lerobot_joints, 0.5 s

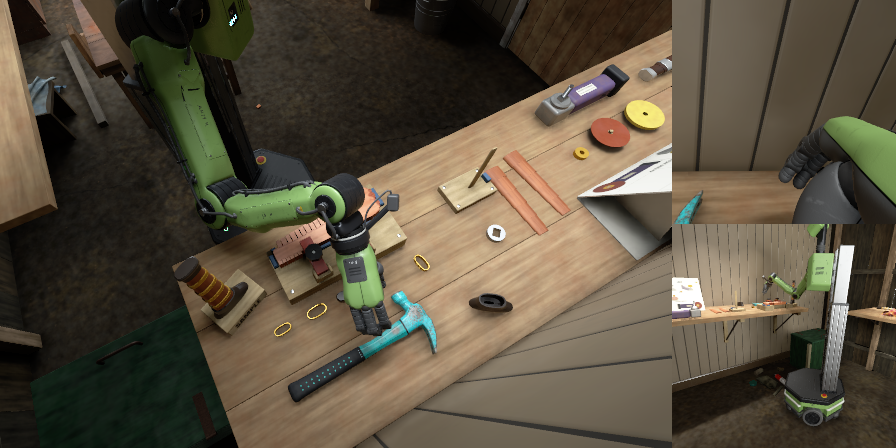R joints 30 36 97 -92 70, 594 -466 961, 38 -3 -93, 30 -94 15, 65, tips 15 7 124, 21 85 125, 4 89 125, -13 90 122. Torso joints 655. Base. Camera 565 -638 1623, -14 41 -90, 95 31 -1
{"j1.pos": 29.8, "j2.pos": 36.3, "j3.pos": 97.3, "j4.pos": -92.0, "j5.pos": 69.6, "grip.pos": 67, "thumb_x.pos": 14.8, "thumb_y.pos": 7.3, "thumb_z.pos": 124.4, "index_x.pos": 20.8, "index_y.pos": 85.1, "index_z.pos": 125.2, "middle_x.pos": 4.1, "middle_y.pos": 88.8, "middle_z.pos": 125.2, "ring_x.pos": -12.6, "ring_y.pos": 89.8, "ring_z.pos": 122.0, "t1.pos": 654.5, "forward.pos": 0.0, "left.pos": 0.0, "turn_left.pos": 0.0}

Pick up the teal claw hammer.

{"j1.pos": 51.7, "j2.pos": 29.0, "j3.pos": 60.4, "j4.pos": -86.1, "j5.pos": 30.4, "grip.pos": 53, "thumb_x.pos": 14.9, "thumb_y.pos": 12.0, "thumb_z.pos": 124.4, "index_x.pos": 20.8, "index_y.pos": 81.3, "index_z.pos": 125.2, "middle_x.pos": 4.1, "middle_y.pos": 80.3, "middle_z.pos": 125.2, "ring_x.pos": -12.6, "ring_y.pos": 81.9, "ring_z.pos": 122.0, "t1.pos": 654.5, "forward.pos": 0.0, "left.pos": 0.0, "turn_left.pos": 0.0}
